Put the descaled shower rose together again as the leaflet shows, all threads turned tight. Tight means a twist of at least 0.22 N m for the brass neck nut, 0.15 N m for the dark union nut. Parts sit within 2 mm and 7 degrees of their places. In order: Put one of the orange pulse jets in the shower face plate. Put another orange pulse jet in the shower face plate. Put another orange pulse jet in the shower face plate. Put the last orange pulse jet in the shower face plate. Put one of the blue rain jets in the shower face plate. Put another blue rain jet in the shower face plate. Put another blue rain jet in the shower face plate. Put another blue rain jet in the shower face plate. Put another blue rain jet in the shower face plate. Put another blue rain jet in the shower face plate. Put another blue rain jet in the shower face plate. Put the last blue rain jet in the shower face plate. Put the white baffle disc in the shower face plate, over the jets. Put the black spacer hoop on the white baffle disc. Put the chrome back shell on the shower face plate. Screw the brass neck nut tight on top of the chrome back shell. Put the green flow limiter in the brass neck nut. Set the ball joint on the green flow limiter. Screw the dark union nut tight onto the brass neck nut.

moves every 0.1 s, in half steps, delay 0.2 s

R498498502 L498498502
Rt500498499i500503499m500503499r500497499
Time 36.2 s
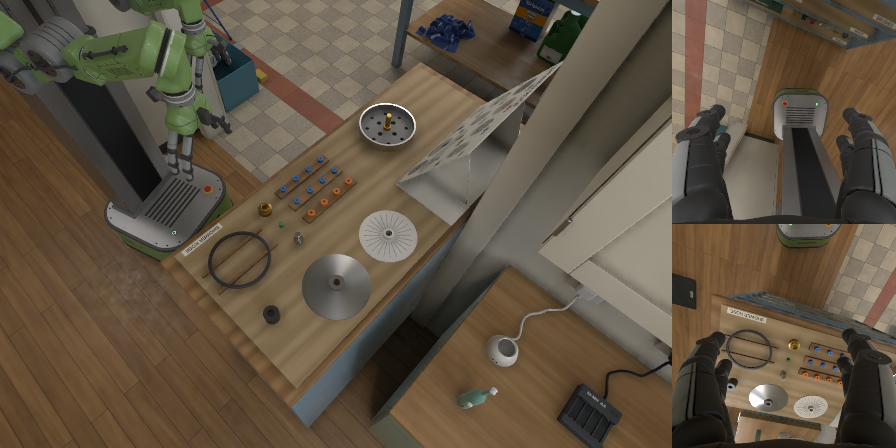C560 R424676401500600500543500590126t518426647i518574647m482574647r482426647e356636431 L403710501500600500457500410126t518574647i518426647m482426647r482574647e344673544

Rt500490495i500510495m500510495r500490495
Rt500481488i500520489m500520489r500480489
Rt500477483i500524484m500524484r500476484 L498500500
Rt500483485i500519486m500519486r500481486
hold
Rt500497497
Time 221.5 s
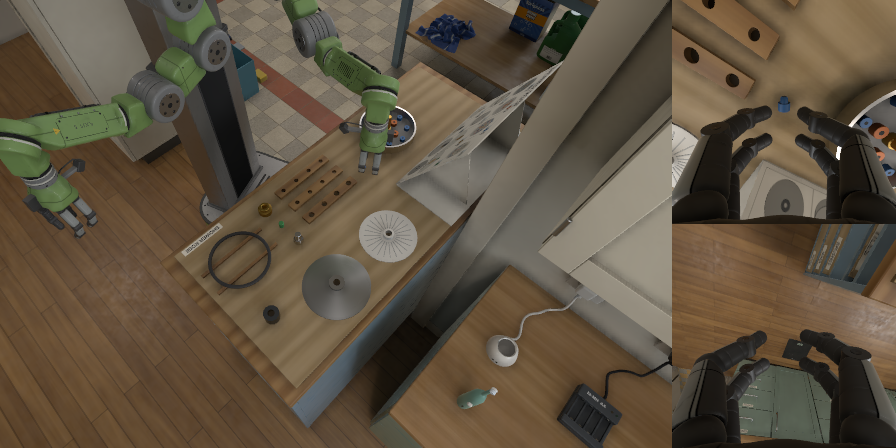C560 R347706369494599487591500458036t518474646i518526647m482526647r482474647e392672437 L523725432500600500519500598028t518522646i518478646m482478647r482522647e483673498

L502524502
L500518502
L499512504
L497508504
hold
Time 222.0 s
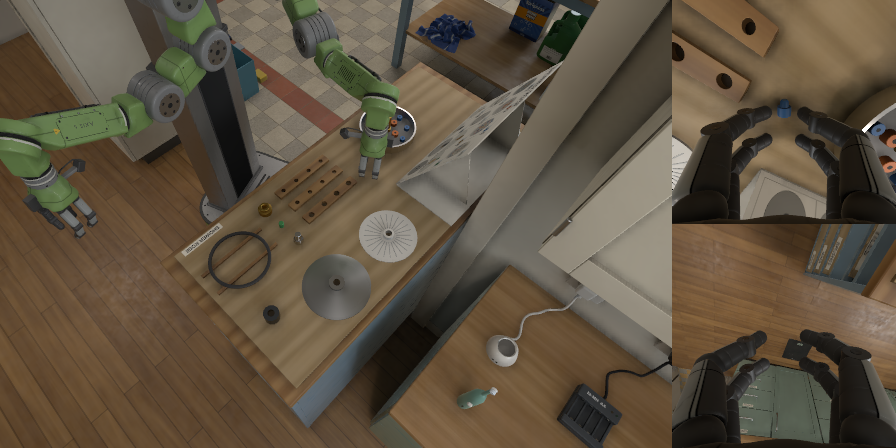C560 R347706369494599487591500458036t518474646i518526647m482526647r482474647e392672437 L523730432500600500519500598028t518522646i518478646m482478647r482522647e483673498

Lr500499500
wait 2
L500498502t500496500i500504500m500505500r500495500
hold
Lt500496500i500505500m500505500r500495500
Lt500496500i500505500m500505500r500495500
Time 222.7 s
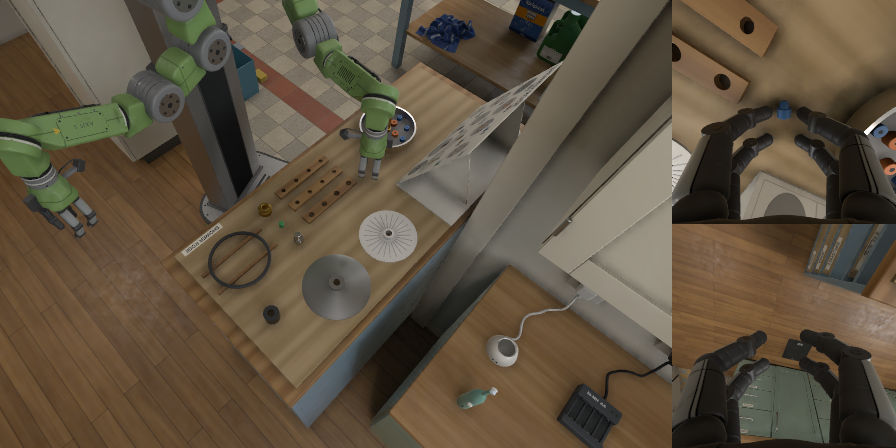C560 R347706369494599487591500458036t518474646i518526647m482526647r482474647e392672437 L523730432500600500519500598024t518520646i518480646m482481647r482520647e483673498

Lt500496500i500505500m500505500r500495500
Lt500496500i500505500m500505500r500495500
Lt500496500i500505500m500505500r500495500
Lt500501500i500499500m500505500r500495500
Lm500505500r500495500
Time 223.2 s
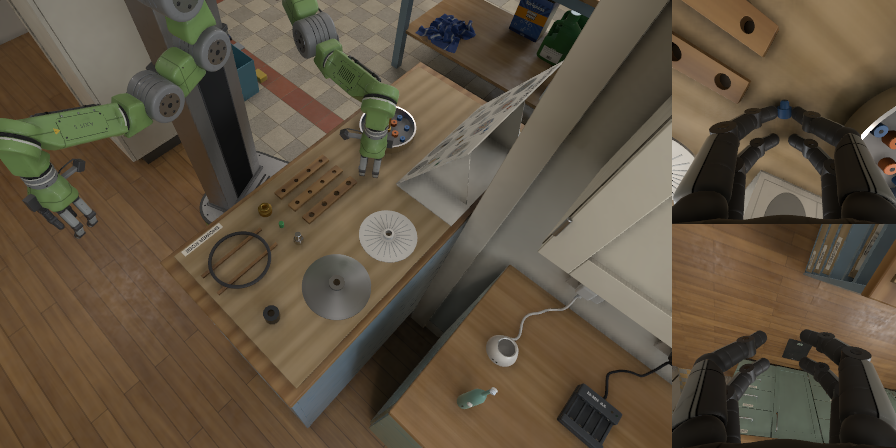C560 R347706369494599487591500458036t518474646i518526647m482526647r482474647e392672437 L523730432500600500519500598013t518515647i518486647m482488647r482513647e483673498

Lm500505500r500495500
Lt500499500i500501500m500502500r500497500
Lt500494498i500508497m500506497r500494497
L497498504t500490497i500515495m500512494r500488494
L497496504t500488495i500518493m500516492r500484492
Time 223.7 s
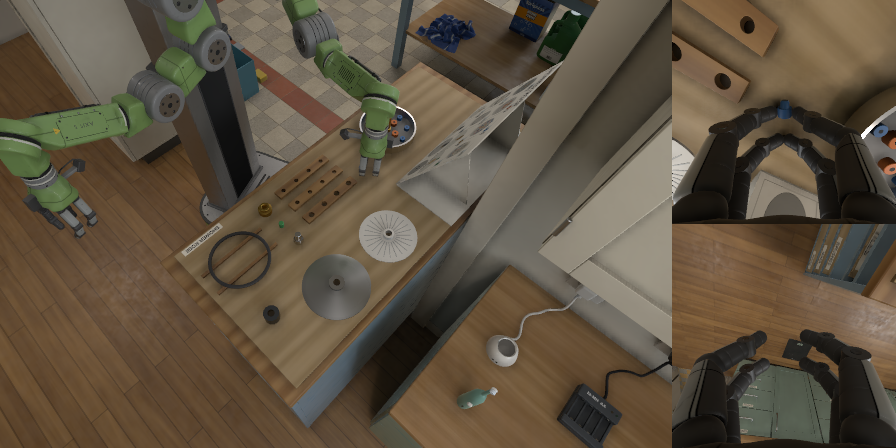C560 R347706369494599487591500458036t518474646i518526647m482526647r482474647e392672437 L523730432500600500519500598014t518515647i518485647m482493647r482507647e483673498

L500492502
L500488502t500488495
L500484502
L500482502
L500480502
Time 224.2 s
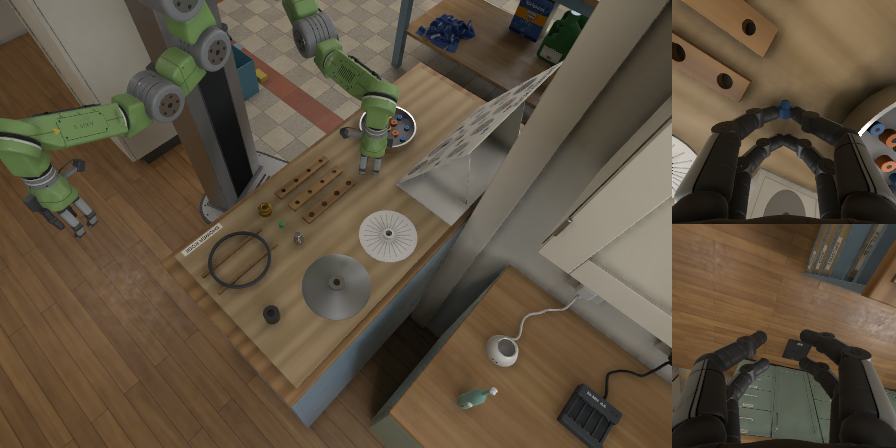C560 R347706369494599487591500458036t518474646i518526647m482526647r482474647e392672437 L523729432500600500519500598010t518514646i518488646m482495646r482506646e483673498

L497480504
L497486504
hold
hold
hold
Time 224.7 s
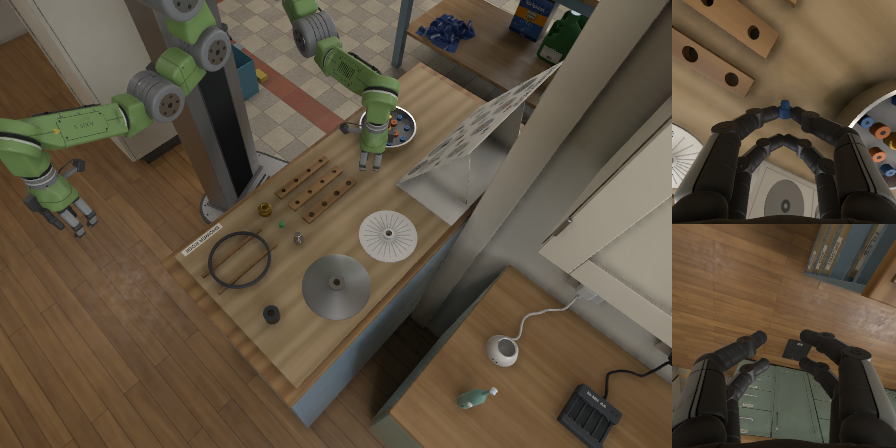C560 R347706369494599487591500458036t518474646i518526647m482526647r482474647e392672437 L523725432500600500519500598010t518514646i518487646m482495646r482506646e483673498

L490492501
L478486499
L474486498499500492500
L474492498497500481500
L472492498493502467500
L468490499492502456500
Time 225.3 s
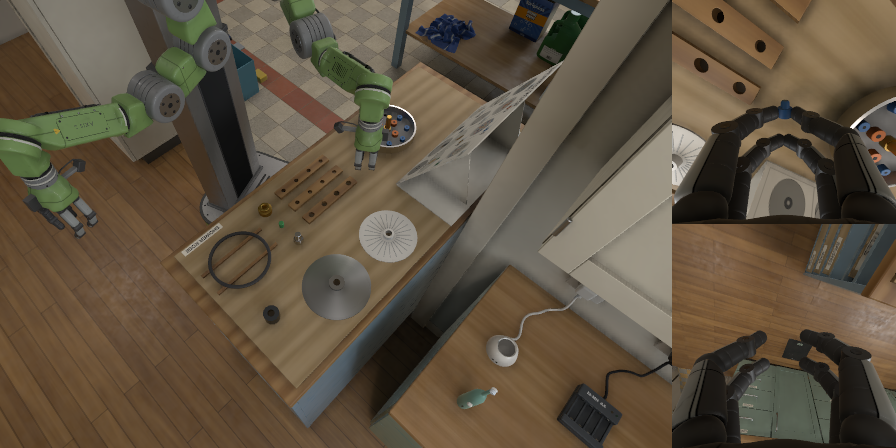C560 R347706369494599487591500458036t518474646i518526647m482526647r482474647e392672437 L519723431504600499519500598010t518514646i518487646m482495646r482506646e480674498

L464490499491502452500
L464490499489502450500
L464492499489502448500
L464494499489502448500
L464496499489502448500
